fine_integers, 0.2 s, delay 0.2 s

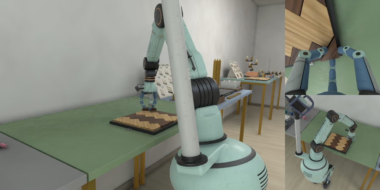R 369 -264 837, 1 1 -100, 71 -70 0, 30, tips 0 -23 146, 20 12 146, -20 11 146. Base. Camera -373 793 1130, 59 -79 -17, -80 -60 2
36897,-26398,83672,-28942,-12089,-193,3025,0,-2309,14627,2000,1169,14625,-2008,1147,14626,0,0,0

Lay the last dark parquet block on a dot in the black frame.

36755,-26255,83587,-28879,-12060,-124,1529,0,-1547,14346,1005,546,14200,-1001,540,14217,4,-9,0
